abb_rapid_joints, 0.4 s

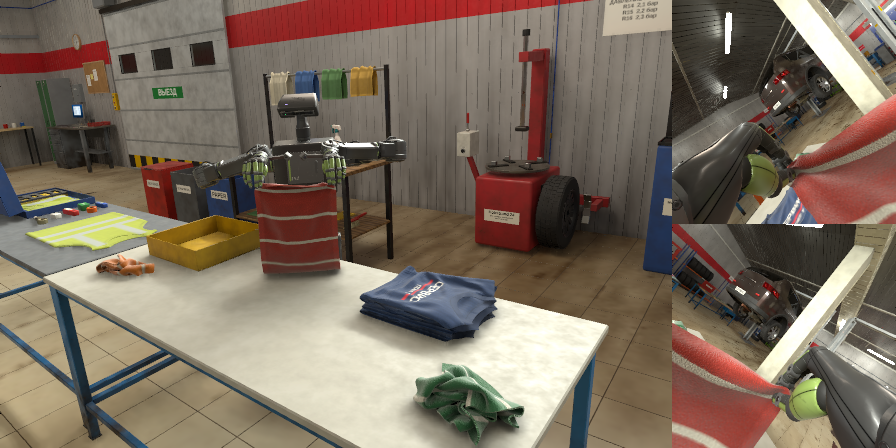R joints 88 37 -71 108 20 -78 69, 628 -136 374, 67 -3 -74, 74 -3 67, 0, tips 17 38 125, 21 53 126, 9 52 127, -13 47 121, -27 49 109. L joints 100 35 -87 104 24 -76 80, 636 116 369, 66 5 -75, -75 -5 -66, 0, tips 16 -38 124, 20 -54 126, 7 -53 127, -13 -47 122, -28 -49 109. Torso joints 406. Base. Camera 2331 126 729, -96 0 -29, 2 100 -6
T_ROB_R: MoveAbsJ [87.9,37.4,-70.9,107.5,19.6,-77.5,68.8], vmax, fine, tool0;
T_ROB_R: g_MoveTo 0.0;
T_ROB_R: Set_thumb [16.7,37.8,124.5];
T_ROB_R: Set_index [21.1,53.1,126.1];
T_ROB_R: Set_middle [8.6,51.8,127.0];
T_ROB_R: Set_ring [-12.8,47.2,121.2];
T_ROB_R: Set_little [-27.2,49.0,109.4];
T_ROB_L: MoveAbsJ [100.3,34.7,-87.3,104.0,24.2,-75.6,80.1], vmax, fine, tool0;
T_ROB_L: g_MoveTo 0.1;
T_ROB_L: Set_thumb [16.3,-38.4,124.1];
T_ROB_L: Set_index [20.0,-54.0,126.1];
T_ROB_L: Set_middle [6.9,-52.9,126.8];
T_ROB_L: Set_ring [-12.7,-47.2,121.8];
T_ROB_L: Set_little [-27.7,-48.8,109.2];
Set_torso [405.9];
Set_base [0.0,0.0,0.0];

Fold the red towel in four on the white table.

T_ROB_R: MoveAbsJ [84.6,34.5,-72.6,98.3,16.2,-70.0,68.9], vmax, fine, tool0;
T_ROB_R: Set_thumb [20.4,74.8,104.7];
T_ROB_R: Set_index [19.2,31.2,115.4];
T_ROB_R: Set_middle [4.6,37.9,119.4];
T_ROB_R: Set_ring [-12.7,47.4,121.6];
T_ROB_R: Set_little [-27.0,49.8,109.3];
T_ROB_L: MoveAbsJ [96.9,31.9,-90.0,95.0,20.7,-68.4,81.2], vmax, fine, tool0;
T_ROB_L: g_MoveTo 0.0;
T_ROB_L: Set_thumb [20.2,-73.6,105.0];
T_ROB_L: Set_index [19.5,-32.0,115.7];
T_ROB_L: Set_middle [5.1,-39.3,119.4];
T_ROB_L: Set_ring [-12.7,-47.9,121.8];
T_ROB_L: Set_little [-27.6,-48.8,109.2];
Set_torso [406.7];
Set_base [-0.1,0.0,0.0];
